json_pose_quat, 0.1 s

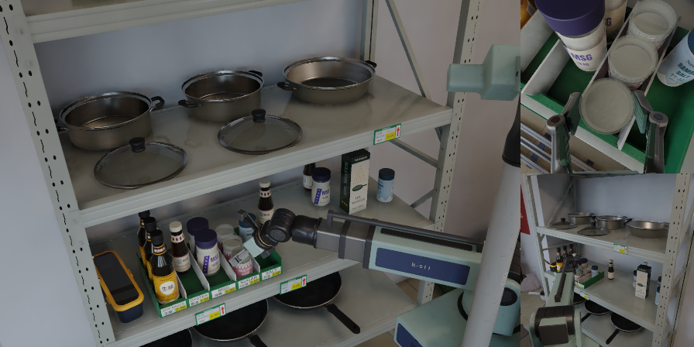R 581 453 86, 59 32 -74, 48 -88 0, 61. Base. Camera -533 889 1075, 78 -36 -51, -44 -89 -5
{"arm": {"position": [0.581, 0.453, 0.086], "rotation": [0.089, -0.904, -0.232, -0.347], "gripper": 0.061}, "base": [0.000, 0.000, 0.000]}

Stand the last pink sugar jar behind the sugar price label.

{"arm": {"gripper": 0.071}}
